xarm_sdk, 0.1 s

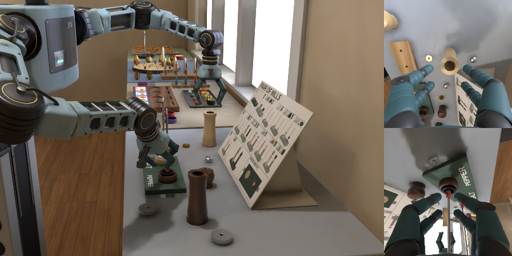R 413 -73 103, 14 63 -76, -98 22 0, 22, tips 18 -19 131, 19 19 131, -19 19 131, -19 -19 131. L 520 327 178, 0 -2 -100, 99 13 -1, 53, tips 19 35 131, 19 -34 131, -19 -34 131, -19 34 131. Base. Camera 606 -1130 542, -10 95 -31, 99 11 1
right.set_servo_cartesian([413.2, -72.7, 103.0, -179.9, 40.1, -102.4])
right.set_gripper_position(169)
right.move_thumb(18.2, -19.2, 131.2)
right.move_index(18.6, 19.3, 131.1)
right.move_middle(-18.6, 18.7, 131.1)
right.move_ring(-18.6, -18.9, 131.0)
left.set_servo_cartesian([519.6, 326.7, 178.2, -179.6, 1.3, 97.7])
left.set_gripper_position(402)
left.move_thumb(18.9, 34.6, 130.7)
left.move_index(18.6, -34.4, 131.0)
left.move_middle(-18.6, -34.5, 130.9)
left.move_ring(-18.6, 34.2, 130.9)
base.move(0.0, 0.0, 0.0)

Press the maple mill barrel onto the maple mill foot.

right.set_servo_cartesian([413.1, -72.6, 103.1, -179.9, 40.1, -102.4])
right.move_thumb(18.2, -19.5, 131.2)
right.move_index(18.6, 19.0, 131.0)
right.move_middle(-18.6, 18.5, 130.9)
right.move_ring(-18.6, -18.6, 131.2)
left.set_servo_cartesian([523.6, 331.2, 171.7, -180.0, -0.2, 97.7])
left.set_gripper_position(406)
left.move_thumb(18.9, 34.8, 130.7)
left.move_index(18.6, -34.1, 130.9)
left.move_middle(-18.6, -34.8, 130.9)
left.move_ring(-18.6, 34.4, 130.9)
base.move(0.0, -0.1, 0.0)
